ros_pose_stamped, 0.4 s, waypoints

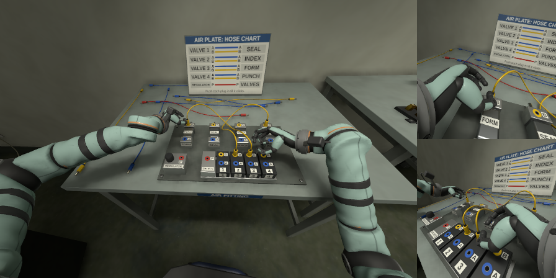R 503 -77 80, -25 77 -59, 93 36 7, 8, tips 15 25 90, 15 53 92, 5 36 62. L 621 181 78, 51 -63 -59, -79 -61 -3, 8, tips 15 -25 90, 15 -54 92, 5 -36 61. Base. Head 9 33. Camera 202 14 419, 68 12 -73, 14 -99 -3
right_pose: {position: {x: 0.5029, y: -0.0772, z: 0.0802}, orientation: {x: -0.492, y: -0.743, z: -0.282, w: 0.354}}
right_gripper: {position: 0.0076}
right_thumb: {thumb_x: 0.0145, thumb_y: 0.0248, thumb_z: 0.0902}
right_index: {index_x: 0.0150, index_y: 0.0534, index_z: 0.0916}
right_middle: {middle_x: 0.0050, middle_y: 0.0364, middle_z: 0.0617}
left_pose: {position: {x: 0.6209, y: 0.1808, z: 0.0783}, orientation: {x: 0.796, y: -0.402, z: 0.412, w: 0.187}}
left_gripper: {position: 0.0076}
left_thumb: {thumb_x: 0.0147, thumb_y: -0.0248, thumb_z: 0.0902}
left_index: {index_x: 0.0150, index_y: -0.0539, index_z: 0.0916}
left_middle: {middle_x: 0.0048, middle_y: -0.0363, middle_z: 0.0609}
base: {forward: 0.0000, left: 0.0000, turn_left: 0.000}
head: {pan: 0.148, tilt: 0.581}

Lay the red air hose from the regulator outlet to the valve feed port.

right_pose: {position: {x: 0.5188, y: -0.0885, z: 0.1394}, orientation: {x: -0.525, y: -0.755, z: -0.243, w: 0.308}}
right_gripper: {position: 0.0113}
right_thumb: {thumb_x: 0.0130, thumb_y: 0.0236, thumb_z: 0.0904}
right_index: {index_x: 0.0140, index_y: 0.0564, index_z: 0.0916}
right_middle: {middle_x: 0.0047, middle_y: 0.0365, middle_z: 0.0618}
left_pose: {position: {x: 0.5992, y: 0.2318, z: 0.1376}, orientation: {x: 0.813, y: -0.417, z: 0.372, w: 0.165}}
left_gripper: {position: 0.0119}
left_thumb: {thumb_x: 0.0137, thumb_y: -0.0218, thumb_z: 0.0902}
left_index: {index_x: 0.0140, index_y: -0.0569, index_z: 0.0916}
left_middle: {middle_x: 0.0048, middle_y: -0.0366, middle_z: 0.0623}
base: {forward: -0.0002, left: 0.0001, turn_left: 0.000}
